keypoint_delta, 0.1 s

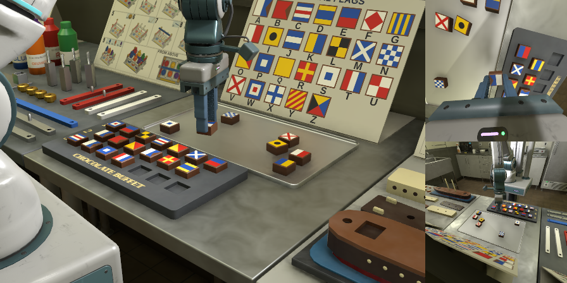R -17 350 880, 0 100 1, -41 1 -91, 29. Camera 423, -1 41 91, 100 2 0

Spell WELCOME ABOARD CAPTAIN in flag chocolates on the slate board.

R477499482494501469505500530
